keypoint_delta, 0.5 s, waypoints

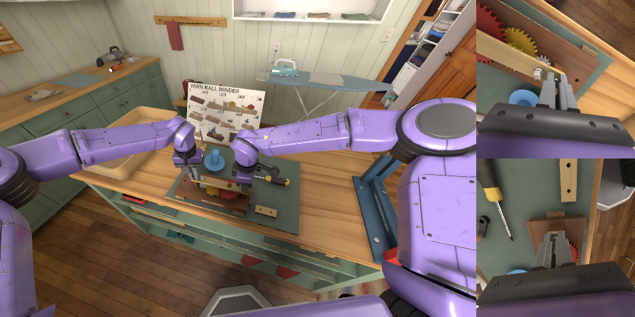R 28 493 331, 1 100 2, -18 2 -98, 9. L -172 493 389, 1 100 0, -100 1 -3, 9. Base. Head -6 46. Camera 593, 0 72 70, 100 0 0

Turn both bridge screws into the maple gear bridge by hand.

R500501500503500517497501487 L500501501485500500515500500 B500500500
